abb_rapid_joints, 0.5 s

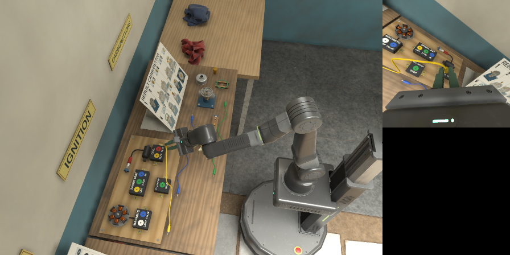R joints -16 26 85 -31 27 2, 696 55 260, 74 -1 -68, 40 -80 45, 11. Torso joints 411. Base. Camera 454 674 1420, 12 -53 -84, -98 -18 -3
MoveAbsJ [-16.4,26.0,84.6,-31.1,26.8,1.8], vmax, fine, tool0;
g_MoveTo 10.9;
Set_torso [411.4];
Set_base [0.0,0.0,0.0];

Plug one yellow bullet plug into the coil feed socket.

MoveAbsJ [-8.2,38.5,74.1,-6.3,25.4,-6.7], vmax, fine, tool0;
g_MoveTo 0.0;
Set_base [0.1,-0.2,0.0];
